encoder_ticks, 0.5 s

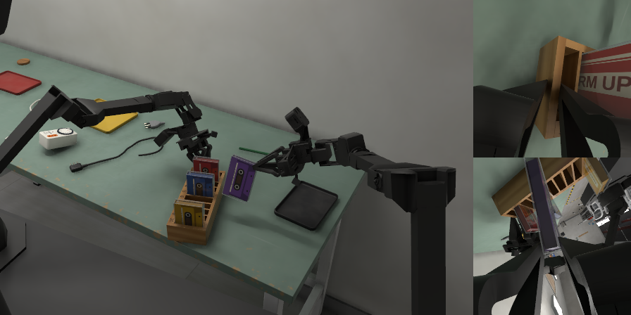R joints 29 32 84 77 61 -92, 454 -51 970, -12 91 -39, -97 -2 25, 16. L joints 25 55 48 34 81 121, 523 126 850, -26 -48 -84, -93 -11 36, 13. Camera -352 -336 1603, 75 32 -58, 40 -92 2
2380,2412,3007,2921,2745,996,16,2337,2670,2592,2431,2974,3422,13

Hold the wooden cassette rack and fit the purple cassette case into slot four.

2375,2448,2960,2968,2772,766,6,2337,2670,2591,2431,2974,3422,3
